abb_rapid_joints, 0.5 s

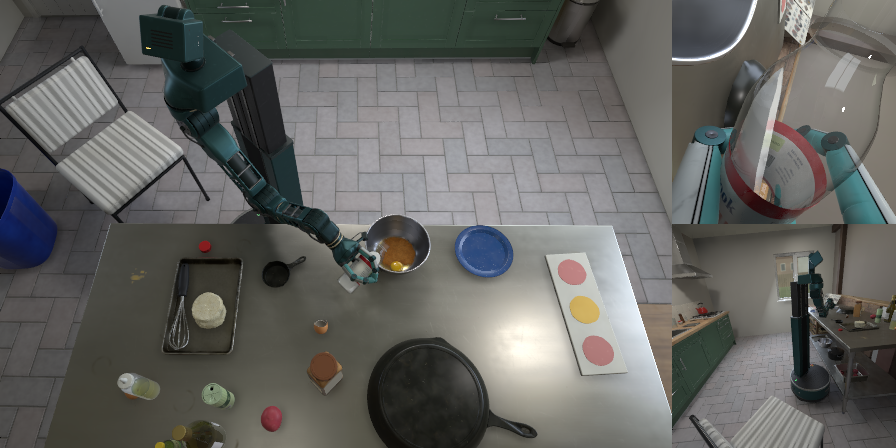R joints -97 36 88 5 -78 16, 2 685 1057, 0 100 -10, 28 10 96, 8, tips 0 -24 148, 5 3 146, -6 3 146. Torso joints 654. Base. Camera 399 979 2306, -31 -36 -88, -72 69 -2
MoveAbsJ [-97.2,35.7,88.0,5.3,-77.6,16.4], vmax, fine, tool0;
g_MoveTo 7.7;
Set_thumb [0.0,-24.1,147.5];
Set_index [5.1,2.9,145.5];
Set_middle [-5.5,3.2,145.9];
Set_torso [654.2];
Set_base [0.0,0.0,0.0];

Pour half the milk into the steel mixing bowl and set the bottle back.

MoveAbsJ [-101.7,36.7,86.4,-3.4,-78.5,16.2], vmax, fine, tool0;
g_MoveTo 15.6;
Set_thumb [0.0,-0.1,136.5];
Set_index [-20.9,-12.1,122.5];
Set_middle [21.5,-11.8,122.9];
Set_base [0.1,0.0,0.0];
